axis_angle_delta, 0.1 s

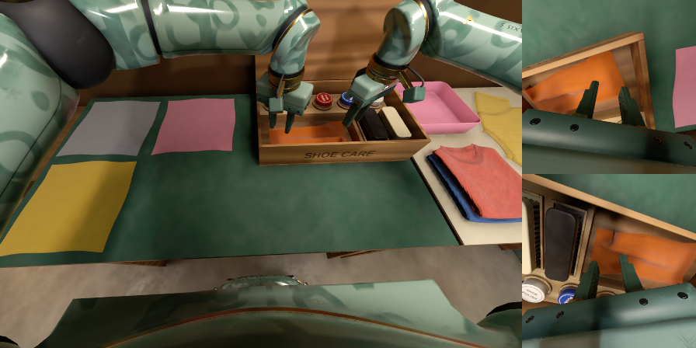R 559 -269 864, 2 2 -100, -51 86 1, 32. L 544 -71 863, 3 -3 -100, 51 86 -1, 33. Base. Head -3 60. Camera 206 -3 1198, 50 -2 -87, -5 -100 0

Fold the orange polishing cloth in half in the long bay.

right position: -0.7 0.0 -0.8; rotation: -0.05 0.13 -0.99 8.6
left position: -1.0 -0.4 -1.0; rotation: 0.07 0.12 0.99 9.1
base: 0.0 0.0 0.0
head: 0.0 -0.1
